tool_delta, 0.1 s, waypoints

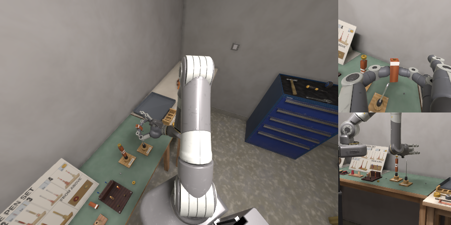R -196 679 510, -93 24 29, 23 -26 94, 15, tips 0 -21 157, 30 95 177, 0 17 159, -30 95 177. Base. Camera 1834, 0 73 69, 100 0 0

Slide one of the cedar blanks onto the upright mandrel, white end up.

R500503504487515519487t500505498i500500500m500493496r500500500 B500500501
